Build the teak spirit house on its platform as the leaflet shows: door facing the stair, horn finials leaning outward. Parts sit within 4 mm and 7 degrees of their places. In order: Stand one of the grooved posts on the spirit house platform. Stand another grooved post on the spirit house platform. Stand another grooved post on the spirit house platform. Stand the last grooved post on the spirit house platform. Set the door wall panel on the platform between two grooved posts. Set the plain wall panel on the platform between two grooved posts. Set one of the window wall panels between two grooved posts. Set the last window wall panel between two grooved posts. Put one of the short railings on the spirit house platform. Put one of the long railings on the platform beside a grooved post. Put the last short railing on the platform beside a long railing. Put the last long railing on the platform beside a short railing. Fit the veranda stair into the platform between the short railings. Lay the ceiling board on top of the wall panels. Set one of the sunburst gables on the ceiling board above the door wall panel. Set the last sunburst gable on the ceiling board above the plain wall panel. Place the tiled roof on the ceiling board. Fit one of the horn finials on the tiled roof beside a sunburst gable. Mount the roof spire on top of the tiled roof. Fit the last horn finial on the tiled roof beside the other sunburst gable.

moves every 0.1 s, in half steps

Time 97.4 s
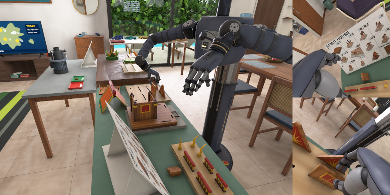C526 R516624567505600501596495527022t515528624i524565625m506566625r490540566l479539559e515549624 L550561400500600500585500553096t515512623i521394624m504394625r487393622l472396602e648534401

R500528500
R500520500e495500491
R500510500e496498495
hold
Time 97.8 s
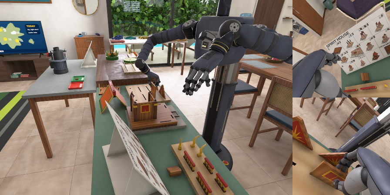C526 R516628566504600501596495527022t515528624i524565625m506566625r490540566l479539559e514550622 L550561400500600500585500553096t515512623i521394624m504394625r487393622l472396602e648534401

hold
R500500500t500503500i500496500m500497500
Rt500504500m500496500
Rt500504500i500496500
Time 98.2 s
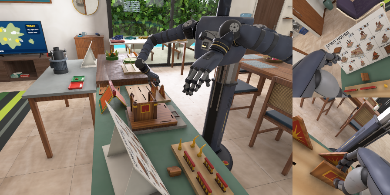C526 R516629566504600501596495527018t515530624i524562625m506563625r490540566l479539559e514551622 L550561400500600500585500553096t515512623i521394624m504394625r487393622l472396602e648534401

Rt500504500i500495500m500496500
Rt500503500m500496500
Rt500503500i500495500m500496500
Rt500504500i500495500m500496500
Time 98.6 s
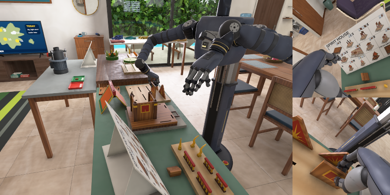C526 R516629566504600501596495527009t515534624i524557625m506559625r490540566l479539559e514551622 L550561400500600500585500553096t515512623i521394624m504394625r487393622l472396602e648534401

Ri500495500m500496500
Rt500504500i500495500m500496500
Rt500499500i500499499m500496500
Ri500500499m500496500
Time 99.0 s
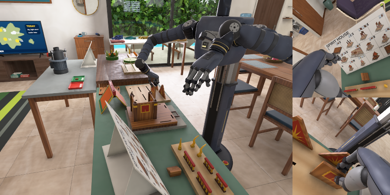C526 R516629566504600501596495527004t515536625i524554626m506555625r490540566l479539559e514551622 L550561400500600500585500553096t515512623i521394624m504394625r487393622l472396602e648534401

Rt500505499i499496499m500499500
Rt501515496i498493498m500497498r500500498l500500498
Rt502521493i497489497m500494496r500500497
R501498502t502521491i497489495m499492495l500500497
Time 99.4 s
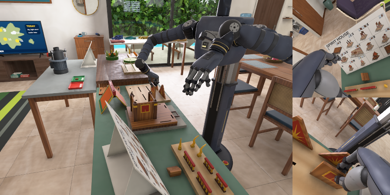C526 R516629566504600501596495527001t515537624i524553626m507554625r490540565l479539558e514551622 L550561400500600500585500553096t515512623i521394624m504394625r487393622l472396602e648534401

R500486500t502521492i497488495m499491495r500500497
R500470500t502520492r500500497l501501498
R499450498l501501498
R500434494500506500500m499492496r500500497l501501498
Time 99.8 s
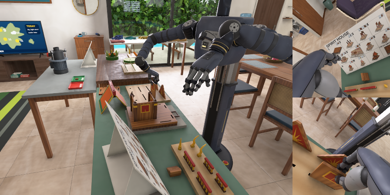C526 R516623566504600501596495527001t515537624i523553626m506553625r490540561l479540555e515548624 L550561400500600500585500553096t515512623i521394624m504394625r487393622l472396602e648534401

R495422481500518500500
R491418469500528500500r500500497l500500498
R487426458500534500500
R485438454499538498500r499501497l500500498
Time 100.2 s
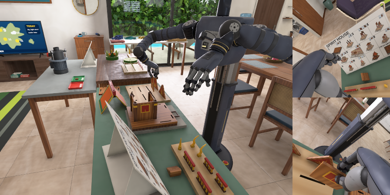C526 R514608562504600500599496513001t514537624i523553626m505553625r491540559l479540553e514544625 L550561400500600500585500553096t515512623i521394624m504394625r487393622l472396602e648534401

R485448452499540498500
R484452451500540500500
R483456449500538500500r500501499l500501499e489488487
R482460447500538500500
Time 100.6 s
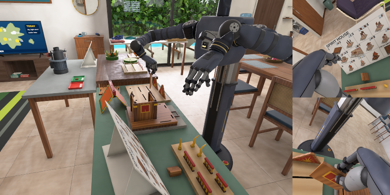C526 R511596550505600499598495480001t514537624i523553626m505553625r490541557l479541552e512542623 L550561400500600500585500553096t515512623i521394624m504394625r487393622l472396602e648534401

R482464447500540500500
R482468445498540501500i498488495r500502499
R482470445498538501500
R482472445498538501500
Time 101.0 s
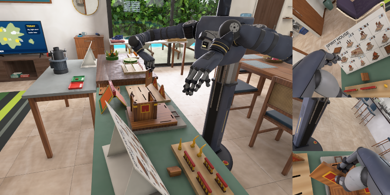C526 R507589538504600498588495453001t514537624i523552626m505554625r490543556l478542551e510541620 L550561400500600500585500553096t515512623i521394624m504394625r487393622l472396602e648534401

R481474443500540500500
R483476442500540500500
R483478442498538501500
R483480442498538501500
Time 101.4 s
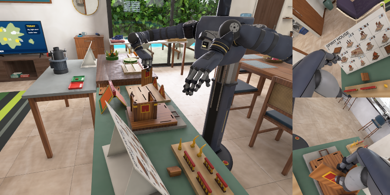C526 R503584527504600497573495432001t514537624i524552626m505554625r490543556l478542551e508541615 L550561400500600500585500553096t515512623i521394624m504394625r487393622l472396602e648534401

R481482443498540501500e488492479
R481484443500540500500e487490477
R481488443500538500500
R482490440498538501500
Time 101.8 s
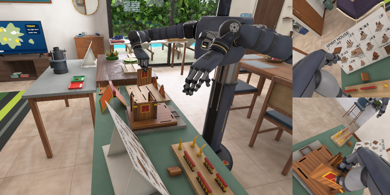C526 R499581515503600496551495414001t514537624i524552626m505554625r490543556l478542551e505540610 L550561400500600500585500553096t515512623i521394624m504394625r487393622l472396602e648534401

R482494439499538503500
R482498439499536503500
R483510449500526500500
R486518462500514500500
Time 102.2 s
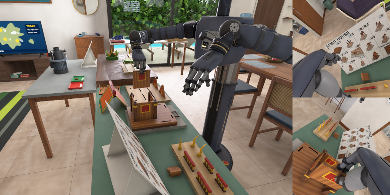C526 R495580502501600495527495404001t514537624i524552626m505554625r490543556l478542551e502540602 L550561400500600500585500553096t515512623i521394624m504394625r487393622l472396602e648534401

R493514481
hold
hold
hold
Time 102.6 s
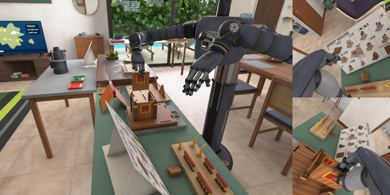C526 R493582498501600496523495403001t514537624i524552626m505554625r490543556l478542551e502541600 L550561400500600500585500553096t515512623i521394624m504394625r487393622l472396602e648534401

R502500499500502500500
R501502497499506498500
R499504498499508498500
R500504500499506498500
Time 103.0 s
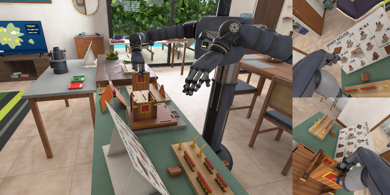C526 R493583498502600495520495402001t514537624i524552626m505554625r490543556l478542551e502541600 L550561400500600500585500553096t515512623i521394624m504394625r487393622l472396602e648534401

R501506502
R501510502
R500516500
R500522500
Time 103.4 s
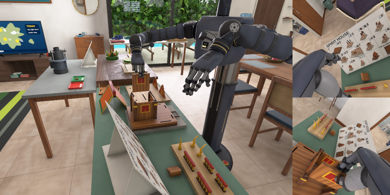C526 R494584498502600495518495402001t514537624i524552626m505554625r490543556l478542551e502542601 L550561400500600500585500553096t515512623i521394624m504394625r487393622l472396602e648534401

R500524500
R500522500
hold
hold
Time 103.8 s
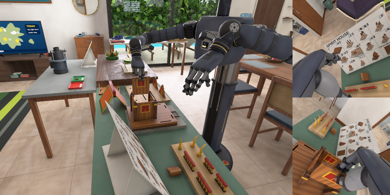C526 R493589498502600495519495402001t514537624i524552626m505554625r490543556l478542551e503544601 L550561400500600500585500553096t515512623i521394624m504394625r487393622l472396602e648534401

Rt503520493i497487495
hold
R500502500
R500518500e501500502
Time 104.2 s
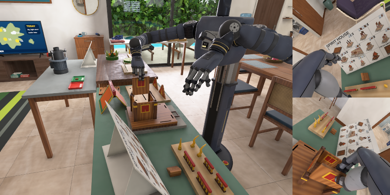C526 R493589498502600495519495402001t514537625i524551626m505554625r490543556l478542551e503544601 L550561400500600500585500553096t515512623i521394624m504394625r487393622l472396602e648534401

R500536500
R500552500
R501566502
R501572502
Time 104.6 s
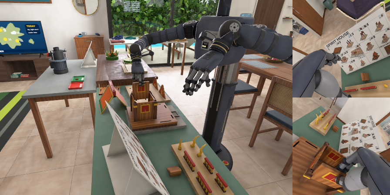C526 R493600498502600495518495402001t514537625i524551626m505554625r490543556l478542551e504548600 L550561400500600500585500553096t515512623i521394624m504394625r487393622l472396602e648534401

R502572499
R502562499
R500550500
R500536500
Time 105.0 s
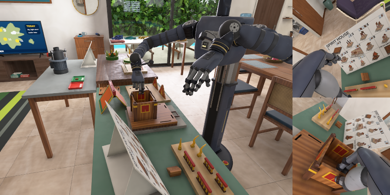C526 R493613498502600495519495402001t515537625i525551626m505553625r490543556l478542551e505554599 L550561400500600500585500553096t515512623i521394624m504394625r487393622l472396602e648534401

R500528500
R500516500e499500498
R500510500t504521492i496487494m500493496
hold
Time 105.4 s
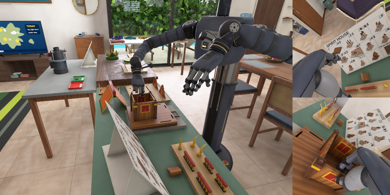C526 R493618498502600495518495402001t515537625i525551626m506553625r490543556l478542551e505555598 L550561400500600500585500553096t515512623i521394624m504394625r487393622l472396602e648534401

hold
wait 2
Li501500500r500508501l500501501
Li502500500m501500500r500538496l502520507
Lm502500500r502563471l505552499
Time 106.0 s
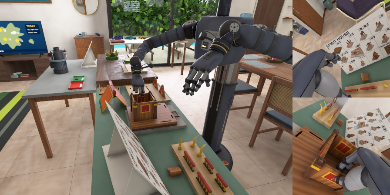C526 R493618498502600495518495402001t515537625i525551625m506553625r490543556l478542551e505555598 L550561400500600500585500553096t515512623i522395624m504394625r487406623l472400605e648534401

Li502500500r502555450l507563472
Lr502528451l505543452
Lr501505472
Ll500500481
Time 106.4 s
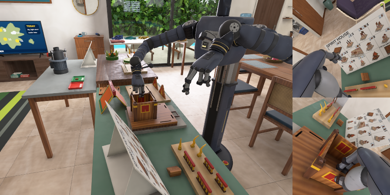C526 R493618498502600495518495402001t515537625i525551625m506553625r490543556l478542551e505555598 L550561400500600500585500553096t515512623i524395624m506394625r489460570l478462565e648534401

Lr500500497
Rt502511497i497493498m500497499 Lr500500498l501500498
Rt499500500i500499500m500499500
Rt500498500i500501500m500501500
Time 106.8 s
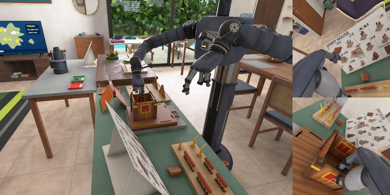C526 R493617498502600495518495402002t515536625i525552626m506554625r490543556l478542551e505555598 L550561400500600500585500553096t515512623i524395624m506394625r490460566l479461560e648534401

R501502502t500498500i501505501m500503500
Rt501497500i500505500m500504500
Rt501493499i500511499m500508500r500499502l500499501
Ri500513500m500509500r500496503l501497503
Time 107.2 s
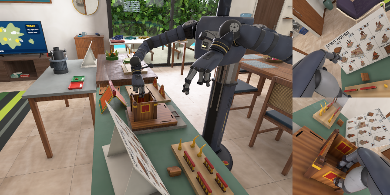C526 R493618498502600495519495402014t515530625i525559626m506560625r490542557l478541552e505555598 L550561400500600500585500553096t515512623i524395624m506394625r490460566l479461560e648534401

Rt500496499i499508499r500499505l500498505
Rr500499504l500499503
Ri498499499r499501505l500500502
R500490500i499500500r500499505l500501503 L504496494t500492501i500511501m500508500
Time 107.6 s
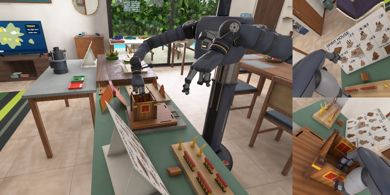C526 R493618498502600495519495402022t515528624i524565625m506565625r490541562l478539556e505555598 L550561400500600500585500553096t515512623i524395624m506394625r490460566l479461560e648534401

R500472500 L511490483500502500500t500488501i500515501m500512500
R499450503r500500502 L522498468500504500500t500488501i500513500m500512500
R496432508r500500501l501500501 L536520453500506500500t500488500i500511500m500512500
R491422522500502500500 L543542444500510500500t500487500i500512500m500512500
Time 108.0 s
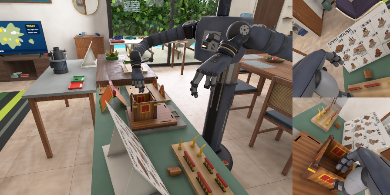C526 R493606499502600495518494402023t515528624i524565625m506565625r490540565l478540558e505551600 L555563392500600500587500550070t515497624i524413625m506410625r490460566l479461560e654533402

R482418543500504500500 L545558438500512500500t500487500i500513500m500512500
R473424559502504499500l500499501 L542570442500512500500t500488500i500512500m500512500
R467434572 L539576445498512501500t500489500i500512500m500512500
R463444578503504501500e514460555 L536580448498512501500t500490500i500510500m500512500
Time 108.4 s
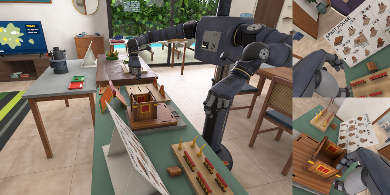C526 R487591513502600495516495401023t515528624i524565625m506565625r490540566l479539559e506544611 L564578379500600499591500541040t515482624i524429626m506425625r490460566l479461560e664533404

R460452583503504501500 L535586451500510500500t500491500i500505500m500510500
R461458585503504501500 L533588456501510502500t500496500i500503500m500505500
R460464587502504499500 L528592462500510500500t500497500m500503500
R458470588504504499500 L524594466498510501500i500502500
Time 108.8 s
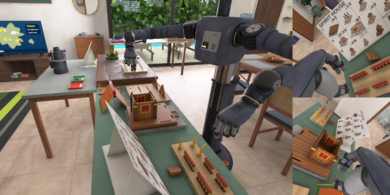C526 R480583528501600497513496401023t515528624i524565625m506565625r490540566l478539559e511537623 L570595371500600500594500535029t515476624i524433625m506432625r490460566l479461560e667535406

R455474591504504500500 L519596472498510501500t501491498i499505499m500505498r500500498l500499498
R455480591503504501500 L516598475500508500500t500497499i500501499m500502499r501500500l500500499
R458486593503504501500 L514600480500508500500t500499500i500499500m501500500r500500501e478530499
R458492588503504501500 L512598485498506501500r500500501l500500501e474532499
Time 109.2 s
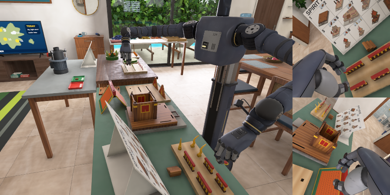C526 R469578551500600499510499400023t515528624i524565625m506565625r490540566l478539559e517534631 L574619365500600500596500528023t515472624i524434625m506434625r490460566l479461559e663541406

R462500582 L509590490498504501500m500498501
R469510567502502499500 L504578494
R479518546 L501560497500502500500
R488518526 L501538497
